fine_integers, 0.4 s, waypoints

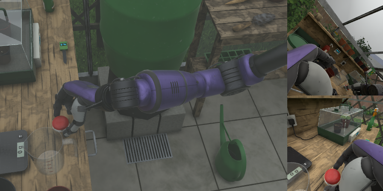R 937 -469 941, 47 15 -87, 31 -95 0, 42, tips 27 35 218, 26 130 219, 11 76 128, -17 70 112, -38 70 101. L 650 77 1118, 13 -99 -6, -99 -13 -3, 168, tips 26 18 216, 37 -182 218, 7 -183 219, -22 -184 213, -49 -181 180. Camera 866 297 2096, -17 -58 -80, -98 19 7
93702,-46890,94120,-29318,-4630,-7722,4184,2702,3506,21773,2641,12979,21939,1103,7641,12780,-1669,6972,11233,-3828,7013,10128,65000,7698,111833,13352,-12066,12929,16800,2627,1848,21620,3686,-18236,21831,697,-18294,21925,-2193,-18399,21274,-4911,-18076,18002

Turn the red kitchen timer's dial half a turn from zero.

93758,-47104,94193,-27568,-8836,-7420,4135,2684,3485,21772,2711,12869,21936,1100,7658,12813,-1769,7071,11433,-3708,6909,10311,65000,7697,111808,13354,-12067,12933,16800,2626,1848,21620,3686,-18234,21832,697,-18291,21926,-2194,-18398,21274,-4911,-18074,18002
